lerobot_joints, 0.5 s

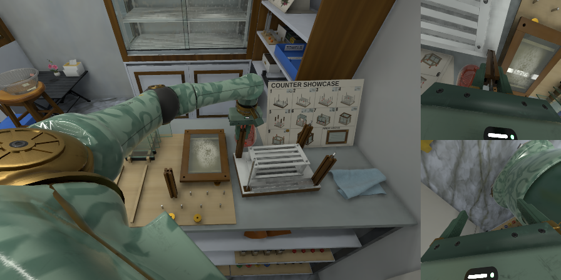R joints -38 9 -10 75 10 -39 5, -9 -254 641, 1 0 -100, -32 95 -1, 110. L joints 67 37 -69 59 103 -102 100, 555 338 1009, -1 0 -100, -75 66 1, 24. Torso joints 477. Base. Camera 87 56 1517, 51 49 -71, 69 -72 0
{"right_j1.pos": -38.3, "right_j2.pos": 8.9, "right_j3.pos": -10.1, "right_j4.pos": 75.4, "right_j5.pos": 9.7, "right_j6.pos": -38.9, "right_j7.pos": 5.0, "right_grip.pos": 100, "left_j1.pos": 67.3, "left_j2.pos": 37.1, "left_j3.pos": -69.1, "left_j4.pos": 59.4, "left_j5.pos": 102.5, "left_j6.pos": -102.3, "left_j7.pos": 100.4, "left_grip.pos": 22, "t1.pos": 476.8, "forward.pos": 0.0, "left.pos": 0.0, "turn_left.pos": 0.0}

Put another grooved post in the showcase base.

{"right_j1.pos": -38.3, "right_j2.pos": 8.9, "right_j3.pos": -10.1, "right_j4.pos": 75.4, "right_j5.pos": 9.7, "right_j6.pos": -39.0, "right_j7.pos": 5.0, "right_grip.pos": 100, "left_j1.pos": 66.9, "left_j2.pos": 37.0, "left_j3.pos": -69.1, "left_j4.pos": 59.0, "left_j5.pos": 102.1, "left_j6.pos": -101.8, "left_j7.pos": 100.0, "left_grip.pos": 40, "t1.pos": 476.7, "forward.pos": 0.0, "left.pos": 0.0, "turn_left.pos": 0.0}
